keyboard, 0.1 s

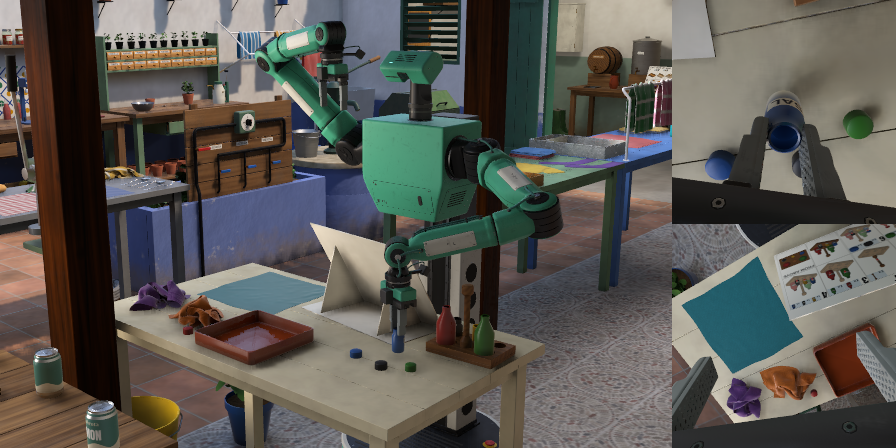R -9 266 2605, 3 100 3, 49 1 -87, 110. L 157 805 2139, 1 100 0, 44 0 -90, 25. Base. Camera 887, 0 24 97, 100 1 0

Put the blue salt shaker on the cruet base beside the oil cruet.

L> r18 x25
